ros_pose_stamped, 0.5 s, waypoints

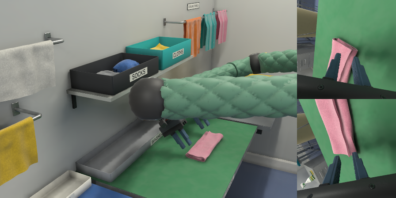R 623 -158 55, -64 4 -77, 77 -6 -64, 26. L 630 62 55, -64 -1 -77, 77 1 -64, 26. Base. Camera 206 1148 684, 46 -82 -34, -88 -48 -1
right_pose: {position: {x: 0.6228, y: -0.1578, z: 0.0552}, orientation: {x: -0.688, y: -0.641, z: 0.232, w: 0.248}}
right_gripper: {position: 0.0262}
left_pose: {position: {x: 0.6299, y: 0.0622, z: 0.0551}, orientation: {x: -0.660, y: -0.670, z: 0.243, w: 0.237}}
left_gripper: {position: 0.0263}
base: {forward: 0.0000, left: 0.0000, turn_left: 0.000}

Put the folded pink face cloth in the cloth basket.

right_pose: {position: {x: 0.6140, y: -0.1533, z: 0.0840}, orientation: {x: -0.555, y: -0.811, z: 0.149, w: 0.111}}
right_gripper: {position: 0.0482}
left_pose: {position: {x: 0.6220, y: 0.0612, z: 0.0835}, orientation: {x: -0.535, y: -0.825, z: 0.147, w: 0.108}}
left_gripper: {position: 0.0483}
